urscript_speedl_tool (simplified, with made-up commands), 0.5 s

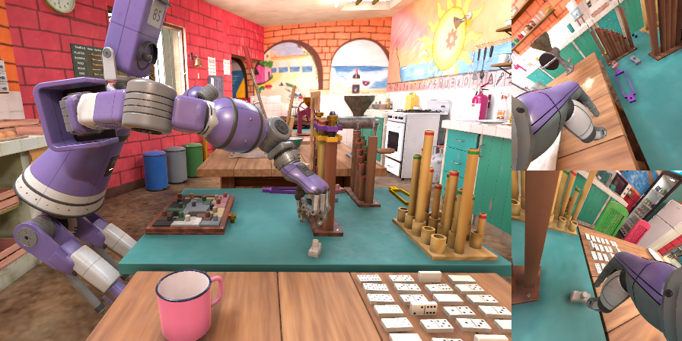R 130 280 699, 0 100 -1, 77 -1 -64, 14, tips 15 26 125, 15 67 126, 7 43 74, -10 40 66. L -89 177 1302, 0 100 0, -99 0 -13, 14, tips 15 -26 125, 15 -67 125, 6 -44 74, -10 -40 66. Base. Camera 1128, 0 22 97, 100 1 0

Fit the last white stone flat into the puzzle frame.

right: speedl(in_tool([0.005, 0.018, 0.041, 0.02, 0.00, 0.13]), a=5)
right: rq_move(217)
right: set_thumb([0.000, 0.000, 0.000])
right: set_index([0.000, 0.000, 0.000])
right: set_middle([0.000, 0.000, 0.000])
right: set_ring([0.000, 0.000, 0.000])
left: speedl(in_tool([0.000, 0.000, 0.000, 0.00, 0.00, 0.00]), a=5)
left: rq_move(217)
left: set_thumb([0.000, 0.000, 0.000])
left: set_index([0.000, 0.000, 0.000])
left: set_middle([0.000, 0.000, 0.000])
left: set_ring([0.000, 0.000, 0.000])
set_base([0.000, 0.000, 0.000])
